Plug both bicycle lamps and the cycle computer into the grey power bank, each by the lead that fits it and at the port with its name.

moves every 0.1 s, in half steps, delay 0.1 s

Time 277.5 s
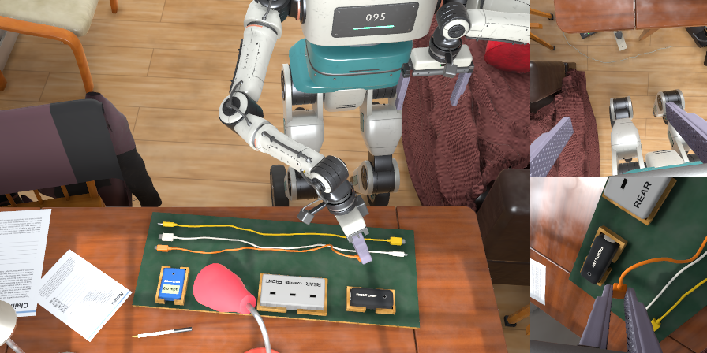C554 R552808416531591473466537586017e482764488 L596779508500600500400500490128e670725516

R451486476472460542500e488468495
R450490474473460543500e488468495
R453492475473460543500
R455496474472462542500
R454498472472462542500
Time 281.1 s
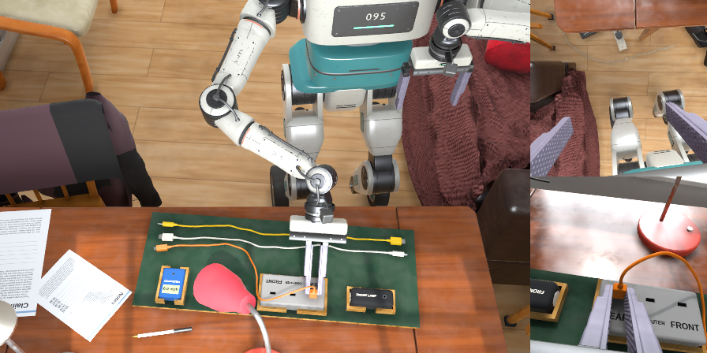C554 R525821400495570429400500507017e469765493 L596779508500600500400500490128e670725516

R501500502502500499500
R500496500
R500494500e499490498
R500494500500500500500
hold
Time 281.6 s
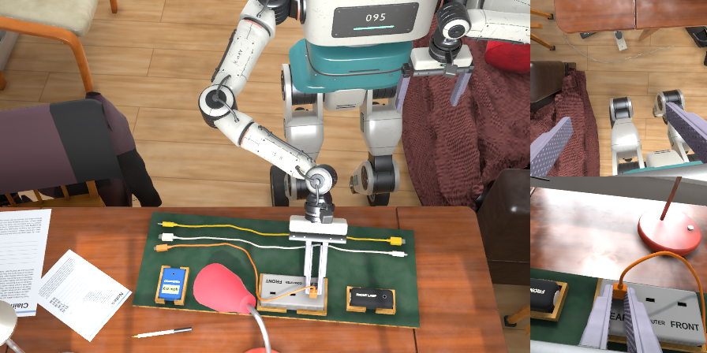C554 R525821400495571430400500507017e469763493 L596779508500600500401500490128e670725516

hold
hold
R500498500498500501510
R500498500498500501509
hold
hold
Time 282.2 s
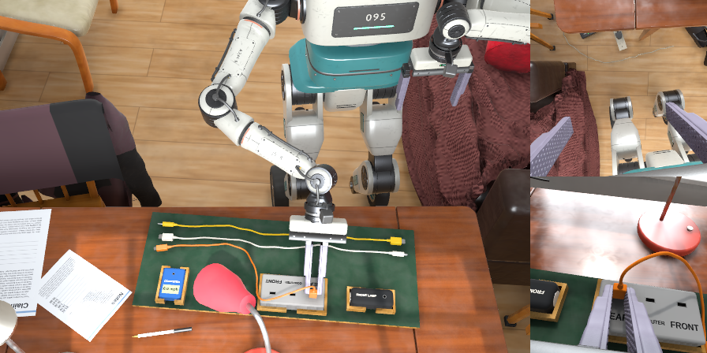C554 R525821400495570429400500507025e469763493 L596779508500600500400500490128e670725516

hold
hold
hold
R501494506
R500482513
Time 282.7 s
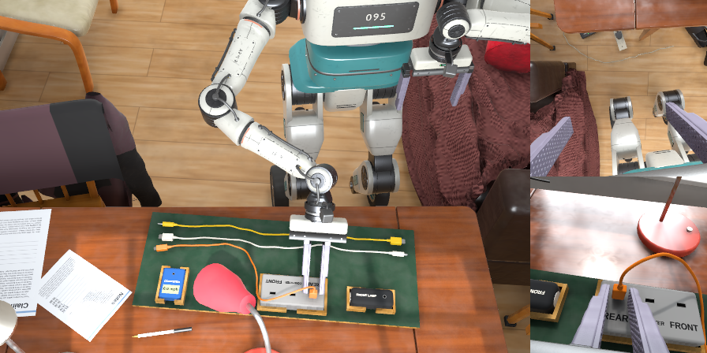C554 R525820401495570429400500507026e469763493 L596779508500600500400500490128e670725516

R500466522
R497458533503498501500
R486454539508492507500
R471456540514486513497
R454470538521476523500
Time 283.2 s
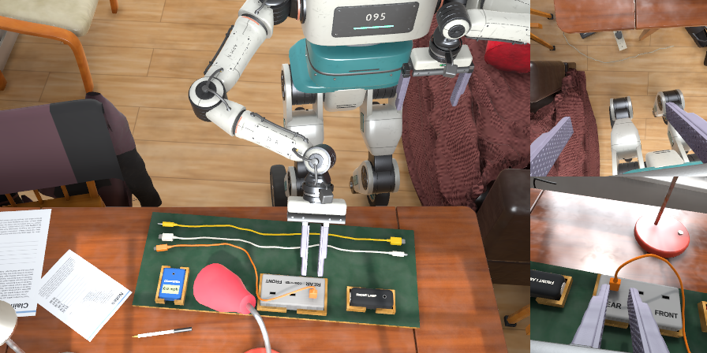C554 R522809410495574433400495501026e461757495 L596779508500600500400500490128e670725516

R436482533527470531500e464454514
R424488531534464534500
R416492530537462537496
R414494529537460540500
R414494529537460540500
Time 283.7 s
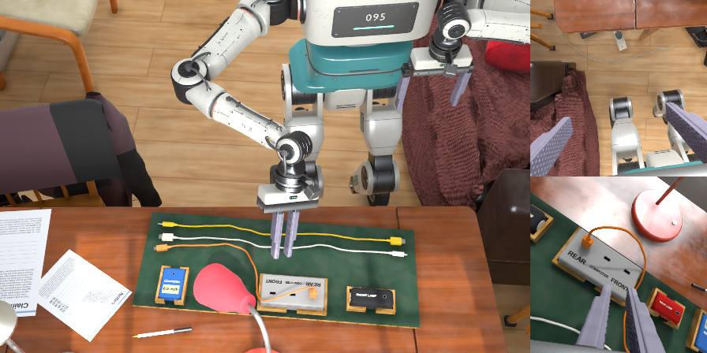C554 R504806417489587452410471467020e454749499 L596779508500600500401500490128e670725516

R412494530536460538500
R411496529536460538500
R410500527537460540500e498480501
R411504529537458540500e502480499 Le500498500
R410508527537458540500
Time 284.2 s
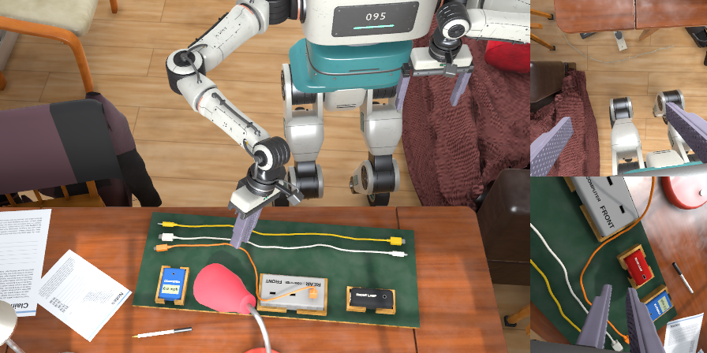C554 R479805425470592475444462426020e452743500 L596779508500600500400500490128e670725516

R407512526537460540500
R409510525537460540500
R412510526536460538500
R413512523533462537500
R415514519532464535500
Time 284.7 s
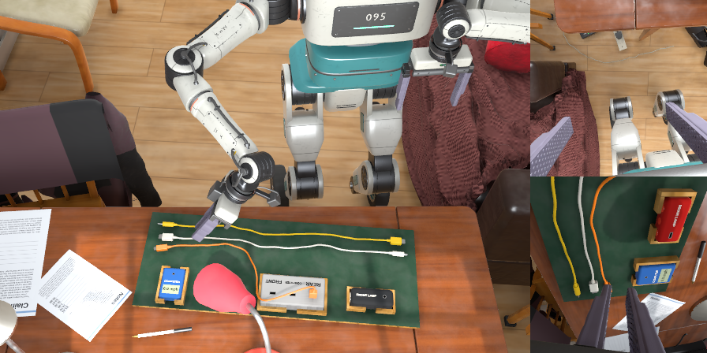C554 R452808433442581489493482402020e450742502 L596779508500600500400500490128e670725516

R427520516526470529500e491504509
R438528510521476523500e492506506
R453540504512486514500e496514505
R464548501505494506500e497514504
R474546498e502514499
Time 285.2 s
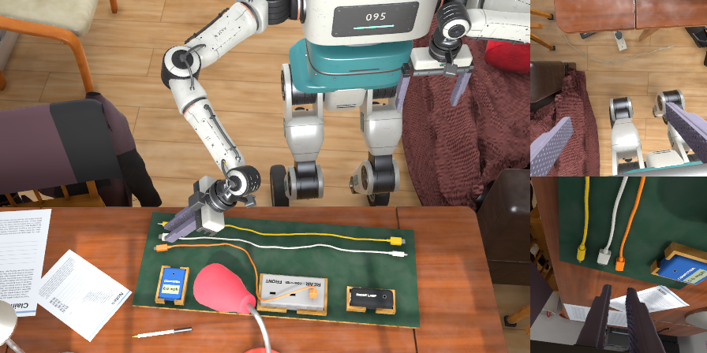C554 R436817435430571490514499401020e448744503 L596779508500600500400500490128e670725516

R480540497e502516499
R487528496
R492518497
R496508500
hold
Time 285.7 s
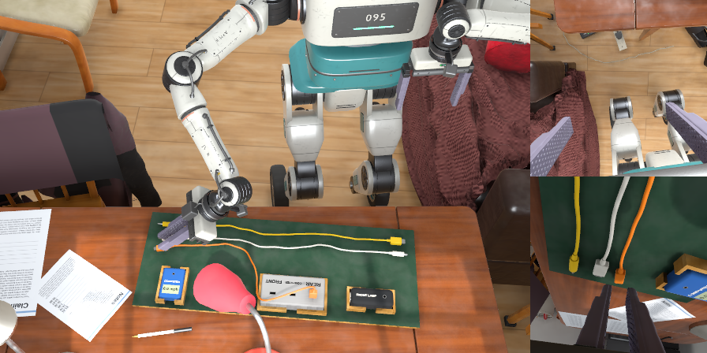C554 R432824434430571490514500401020e449747503 L596779508500600500400500490128e670725516

hold
hold
R497504499500498500500
R493510499
R487514500
R484518499
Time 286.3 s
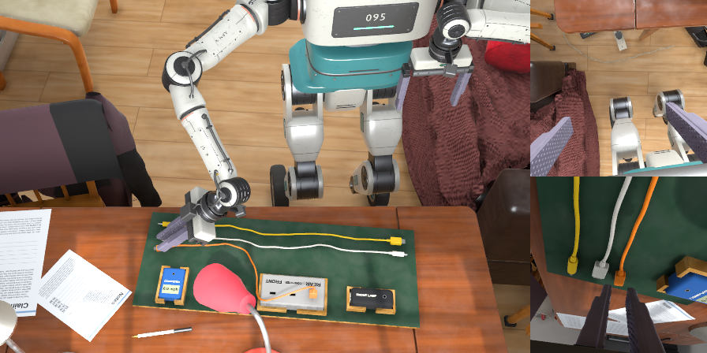C554 R431826434430571489515499401020e448747503 L596779508500600500400500490128e670725516

R483520498502500499500
R483518498
R487514498
R492510497
R496506493
